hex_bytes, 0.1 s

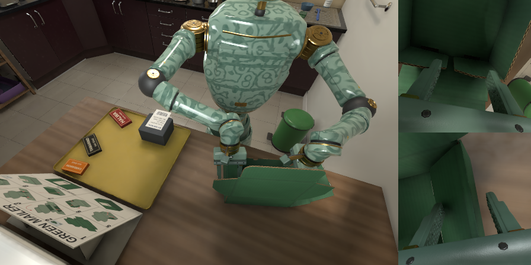R 124 643 315, 7 90 -43, -99 10 4, 60. L 343 619 322, -6 100 8, 5 -8 100, 64. Base. Camera 702, 1 77 64, 100 -2 0

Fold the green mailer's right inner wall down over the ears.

7D981B8677B68187E67578008008008008008006B1800800800
